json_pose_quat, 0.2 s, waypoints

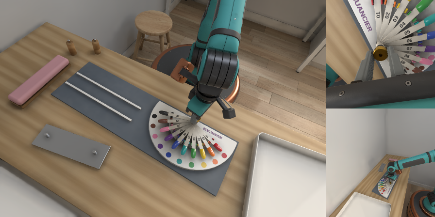R 588 -15 78, 0 0 -100, 88 -48 0, 27. Camera 959 -97 653, -55 -5 -84, -20 98 7
{"arm": {"position": [0.588, -0.015, 0.078], "rotation": [0.002, 0.860, 0.510, -0.001], "gripper": 0.027}}

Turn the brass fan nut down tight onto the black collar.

{"arm": {"position": [0.588, -0.014, 0.078], "rotation": [0.002, 0.884, 0.468, -0.001], "gripper": 0.017}}
